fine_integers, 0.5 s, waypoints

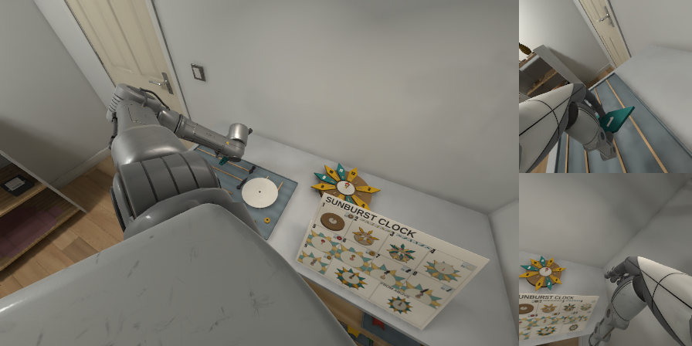R 449 2 1464, 0 0 -100, 100 0 0, 104, tips 9 -10 133, 25 112 135, 7 113 135, -11 113 131. L 300 721 944, 3 2 -100, 47 -88 0, 18, tips 16 -27 122, 17 -74 123, 7 -48 69, -11 -45 62. Base. Head 59 50. Camera 94 70 1617, 34 55 -76, 85 -52 0
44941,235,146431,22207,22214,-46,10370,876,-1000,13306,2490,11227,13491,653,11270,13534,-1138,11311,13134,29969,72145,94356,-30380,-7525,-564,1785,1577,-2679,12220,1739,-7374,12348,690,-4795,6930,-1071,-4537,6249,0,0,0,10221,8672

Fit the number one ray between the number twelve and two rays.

44977,242,146413,22211,22217,-30,10370,876,-993,13308,2491,11221,13493,655,11266,13535,-1140,11305,13136,37175,69703,92490,-30403,-7232,-815,271,1578,-3181,12118,1773,-6891,12218,691,-4745,6969,-1068,-4498,6274,3,-5,-2,10217,8671
